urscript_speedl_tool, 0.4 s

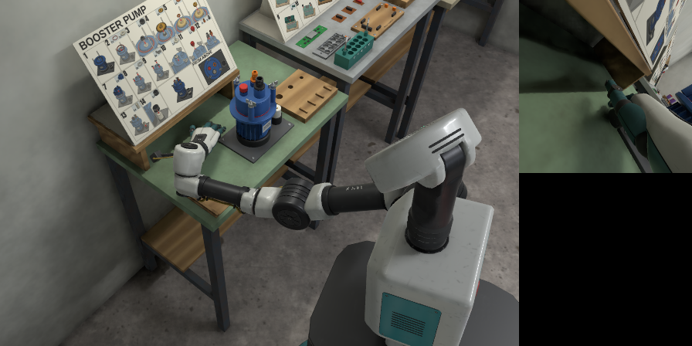R -156 1123 1005, 20 93 31, 6 -32 94, 0, tips 55 104 74, 23 116 120, 6 122 121, -14 121 117, -34 109 99. Base. Camera 1898, 0 77 63, 100 0 0

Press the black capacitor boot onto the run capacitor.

speedl(in_tool([0.000, -0.004, -0.001, 0.00, 0.00, 0.00]), a=5)
rq_move(254)
set_thumb([0.000, 0.000, 0.000])
set_index([0.000, 0.000, 0.000])
set_middle([-0.008, -0.006, 0.001])
set_ring([0.004, -0.016, 0.006])
set_little([0.000, 0.000, 0.000])
set_base([0.000, 0.000, 0.000])
